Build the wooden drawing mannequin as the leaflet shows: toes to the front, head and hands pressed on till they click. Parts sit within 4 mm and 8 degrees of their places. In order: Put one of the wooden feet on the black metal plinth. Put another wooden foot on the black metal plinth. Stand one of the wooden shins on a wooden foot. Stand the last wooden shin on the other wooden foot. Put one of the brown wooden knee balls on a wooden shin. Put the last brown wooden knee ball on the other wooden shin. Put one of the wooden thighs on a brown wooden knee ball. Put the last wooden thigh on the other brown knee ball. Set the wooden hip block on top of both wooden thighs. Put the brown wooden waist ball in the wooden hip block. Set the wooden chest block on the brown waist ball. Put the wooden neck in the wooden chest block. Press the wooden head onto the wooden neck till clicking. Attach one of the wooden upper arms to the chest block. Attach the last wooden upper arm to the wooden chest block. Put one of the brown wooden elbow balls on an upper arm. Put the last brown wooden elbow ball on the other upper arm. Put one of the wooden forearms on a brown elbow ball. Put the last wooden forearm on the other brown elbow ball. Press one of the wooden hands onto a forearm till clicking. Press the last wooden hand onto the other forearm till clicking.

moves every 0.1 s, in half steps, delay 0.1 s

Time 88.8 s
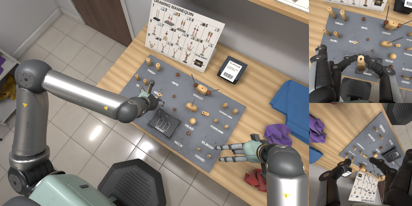C570 R568696277493597525404499473045t500467645i523603629m500530647r477603629e549623187 L482704329525586544587500450012t500517644i523414642m500487646r477422645e398614320

L499458421499534498500
L499474435499528498500
L499496460500516500500
L499510481498508501500
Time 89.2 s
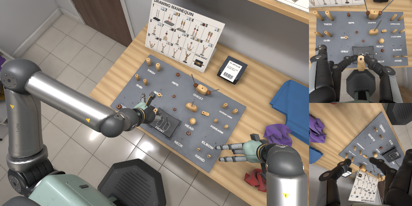C570 R568696277493597525404500473045t500467645i523603629m500530647r477603629e549623188 L482698315534586538575500434012t500517644i523414642m500487646r477422645e395610318

L498510494
hold
hold
hold
